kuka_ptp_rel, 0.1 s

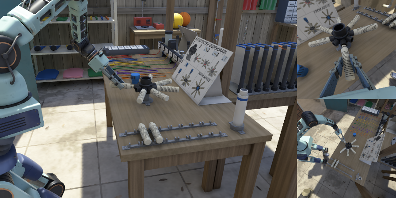R joints -14 55 30 98 97 -69 143, 570 153 83, 45 -53 -72, -77 -64 0, 26. Torso joints 343. Base. Camera -94 -804 534, 61 68 -42, 75 -66 2

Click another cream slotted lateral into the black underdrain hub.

PTP_REL {A1 0.37, A2 0.02, A3 -0.21, A4 -0.09, A5 -0.22, A6 0.36, A7 -0.29}
GRIP(0.4)
